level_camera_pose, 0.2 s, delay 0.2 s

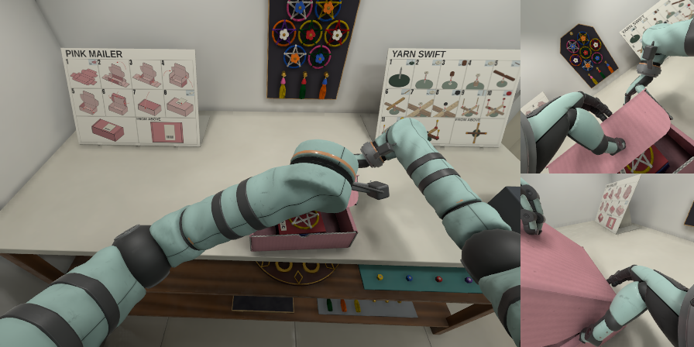R 173 469 401, -43 68 -59, -68 18 71, 81, tips 13 -9 102, 17 82 106, 3 90 105. L 113 360 323, 20 96 18, 3 17 -98, 41, tips 13 -12 105, 18 -65 105, 4 -66 105. Base. Head 0 35. Camera 1317, 0 72 70, 100 0 0
R543617350457568441432518571081t500500500i500500500m500500500 L528590331520596518503517402041t500500500i500500500m500500500 B500500500 E500500

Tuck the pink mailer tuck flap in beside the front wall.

R543618350457568441431518571068t495504500i500492502 L528597329519595524504523403040t500499499
